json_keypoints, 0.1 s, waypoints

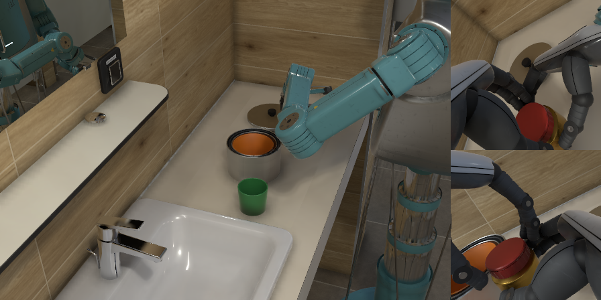R 407 15 997, 30 88 -38, 94 -33 -1, 51, tips 16 14 124, 22 79 126, 4 80 125. L 408 19 1030, 0 0 -100, -67 74 0, 59, tips 16 -9 124, 21 -84 125, 4 -83 126. Base. Camera -221 1474 1960, 43 -72 -55, -87 -50 -3
{"right": {"points": [370.9, -89.8, 1041.6, 373.6, 27.1, 996.8, 440.8, 3.6, 996.3], "thumb": [15.6, 13.7, 124.3], "index": [22.4, 79.4, 125.5], "middle": [4.1, 80.3, 125.1]}, "left": {"points": [408.0, 19.0, 1150.0, 380.9, 48.3, 1030.0, 434.1, -10.6, 1029.9], "thumb": [15.6, -9.5, 124.4], "index": [21.0, -84.1, 125.3], "middle": [4.0, -83.5, 125.5]}, "base": [0.0, 0.0, 0.000]}

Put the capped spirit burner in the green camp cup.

{"right": {"points": [369.8, -89.5, 1042.5, 380.6, 24.4, 996.8, 433.5, 5.6, 996.7], "thumb": [18.9, 46.7, 116.3], "index": [21.4, 57.7, 121.3], "middle": [4.8, 68.4, 122.3]}, "left": {"points": [409.4, 19.1, 1150.9, 383.2, 40.7, 1030.8, 435.1, -3.6, 1030.9], "thumb": [15.6, -14.4, 124.4], "index": [21.0, -77.9, 125.3], "middle": [4.1, -77.4, 125.6]}, "base": [-0.2, -0.1, 0.000]}
